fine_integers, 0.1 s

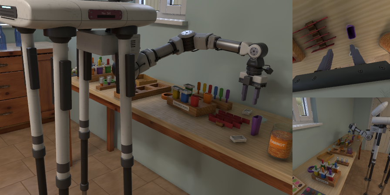R 599 -450 1023, 0 1 -100, -14 -99 -1, 47. Base. Camera -563 -1023 1407, 64 70 -31, 74 -67 4
59914,-45009,102268,-31225,2230,16,4733,0,0,0

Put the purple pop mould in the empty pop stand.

59923,-44973,102274,-31230,2231,16,4733,1180,-2844,11
